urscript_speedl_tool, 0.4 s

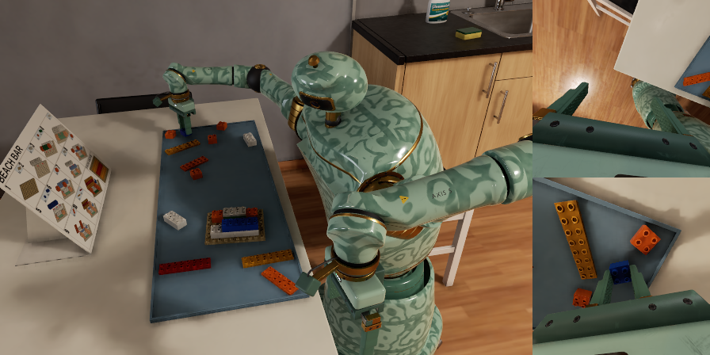R -337 751 1443, 0 100 -1, -65 1 76, 30. L 108 598 458, 0 100 0, -29 0 96, 110. Base. Camera 792, -3 56 83, 100 5 0

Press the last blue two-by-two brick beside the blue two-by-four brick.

speedl(in_tool([0.095, -0.227, -0.055, -0.01, 0.00, 0.28]), a=5) # right
rq_move(208) # right
speedl(in_tool([0.000, 0.000, 0.000, 0.00, 0.00, 0.00]), a=5) # left
rq_move(0) # left
set_base([0.000, 0.000, 0.000])
